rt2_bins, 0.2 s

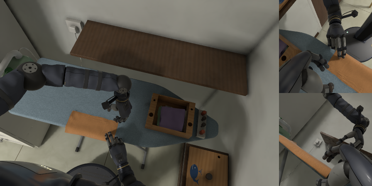R 332 -116 874, 70 51 -50, 41 29 87, 52, tips 15 14 125, 23 80 126, 6 81 126, -10 40 66, -22 39 59. L 426 -112 988, 3 55 -83, 42 75 51, 38, tips 15 -20 124, 23 -73 125, 6 -74 125, -10 -40 66, -21 -39 60. Base. Camera 120 -253 1833, 47 5 -88, 22 -97 7

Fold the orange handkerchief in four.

0 128 128 128 128 128 128 143 128 133 128 128 124 128 128 124 128 128 128 128 128 128 128 128 128 128 128 128 128 154 128 128 128 128 128 128 128 128 128 128 128 128 128 128 128 128 128 128
